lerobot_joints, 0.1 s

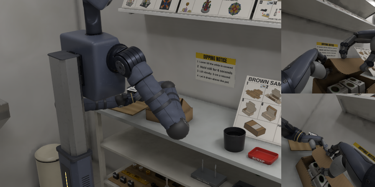R joints 14 37 -45 126 35 -37 3, 423 -5 150, 29 41 -86, 50 70 51, 48, tips 19 13 124, 21 74 125, 4 77 125, -13 71 122, -28 73 109. L joints -15 13 -16 104 -36 19 80, 468 60 120, 56 -75 -35, -65 -14 -74, 1, tips 16 -38 123, 20 -54 126, 4 -54 122, -12 -54 120, -27 -53 109. Torso joints 841. Base. Camera -806 -1396 878, 58 73 -36, 77 -63 -4
{"right_j1.pos": 13.9, "right_j2.pos": 37.4, "right_j3.pos": -44.5, "right_j4.pos": 125.6, "right_j5.pos": 34.9, "right_j6.pos": -37.1, "right_j7.pos": 2.8, "right_grip.pos": 50, "right_thumb_x.pos": 18.9, "right_thumb_y.pos": 12.8, "right_thumb_z.pos": 124.5, "right_index_x.pos": 21.4, "right_index_y.pos": 73.5, "right_index_z.pos": 125.5, "right_middle_x.pos": 4.3, "right_middle_y.pos": 77.5, "right_middle_z.pos": 125.3, "right_ring_x.pos": -12.5, "right_ring_y.pos": 70.5, "right_ring_z.pos": 121.8, "right_little_x.pos": -27.7, "right_little_y.pos": 72.8, "right_little_z.pos": 109.2, "left_j1.pos": -15.1, "left_j2.pos": 13.0, "left_j3.pos": -15.7, "left_j4.pos": 103.9, "left_j5.pos": -35.5, "left_j6.pos": 19.0, "left_j7.pos": 79.5, "left_grip.pos": 1, "left_thumb_x.pos": 15.7, "left_thumb_y.pos": -37.8, "left_thumb_z.pos": 123.1, "left_index_x.pos": 20.4, "left_index_y.pos": -53.7, "left_index_z.pos": 125.6, "left_middle_x.pos": 4.4, "left_middle_y.pos": -53.6, "left_middle_z.pos": 122.5, "left_ring_x.pos": -11.9, "left_ring_y.pos": -54.1, "left_ring_z.pos": 120.3, "left_little_x.pos": -26.8, "left_little_y.pos": -52.9, "left_little_z.pos": 108.6, "t1.pos": 841.3, "forward.pos": 0.0, "left.pos": 0.0, "turn_left.pos": 0.0}

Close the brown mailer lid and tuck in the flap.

{"right_j1.pos": 17.0, "right_j2.pos": 36.9, "right_j3.pos": -44.7, "right_j4.pos": 125.2, "right_j5.pos": 38.4, "right_j6.pos": -42.4, "right_j7.pos": 4.9, "right_grip.pos": 33, "right_thumb_x.pos": 15.9, "right_thumb_y.pos": 23.8, "right_thumb_z.pos": 123.5, "right_index_x.pos": 20.4, "right_index_y.pos": 70.9, "right_index_z.pos": 124.7, "right_middle_x.pos": 4.3, "right_middle_y.pos": 74.5, "right_middle_z.pos": 124.4, "right_ring_x.pos": -12.5, "right_ring_y.pos": 69.7, "right_ring_z.pos": 121.8, "right_little_x.pos": -27.7, "right_little_y.pos": 72.7, "right_little_z.pos": 109.2, "left_j1.pos": -15.0, "left_j2.pos": 13.0, "left_j3.pos": -15.7, "left_j4.pos": 103.3, "left_j5.pos": -35.5, "left_j6.pos": 19.0, "left_j7.pos": 79.6, "left_grip.pos": 0, "left_thumb_x.pos": 18.7, "left_thumb_y.pos": -71.8, "left_thumb_z.pos": 105.1, "left_index_x.pos": 18.4, "left_index_y.pos": -27.7, "left_index_z.pos": 111.6, "left_middle_x.pos": 5.0, "left_middle_y.pos": -40.6, "left_middle_z.pos": 115.4, "left_ring_x.pos": -12.0, "left_ring_y.pos": -52.6, "left_ring_z.pos": 119.2, "left_little_x.pos": -26.8, "left_little_y.pos": -52.9, "left_little_z.pos": 108.6, "t1.pos": 841.1, "forward.pos": 0.0, "left.pos": 0.0, "turn_left.pos": 0.0}
